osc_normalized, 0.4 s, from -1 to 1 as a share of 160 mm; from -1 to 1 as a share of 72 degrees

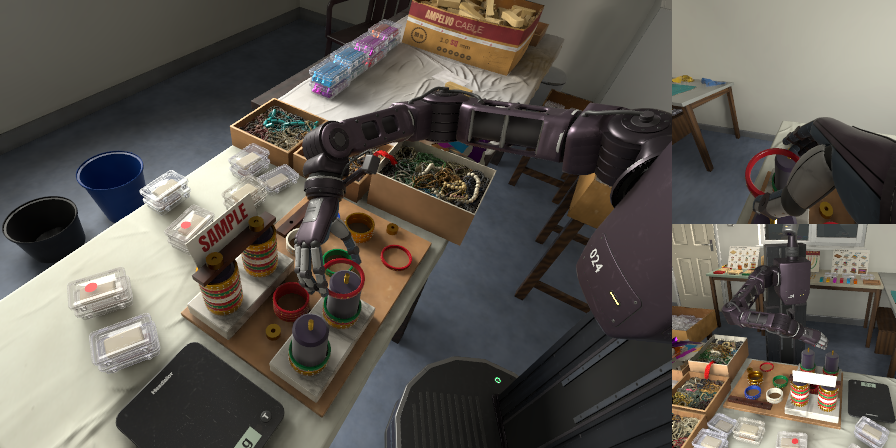R 479 -24 207, -49 42 -76, 57 82 8, 66, tips 16 3 104, 18 85 105, 3 77 105, -11 85 102, -23 84 88. Base. Camera 497 326 693, -1 -68 -73, -99 -7 8

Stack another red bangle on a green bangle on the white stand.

[0.203, 0.330, -0.098, -0.002, -0.001, -0.031, -0.26, 0.000, 0.000, 0.000, 0.000, 0.000, 0.000, 0.000, 0.000, 0.000, 0.000, 0.000, 0.000, 0.000, 0.000, 0.000, 0.000, 0.000, 0.000]
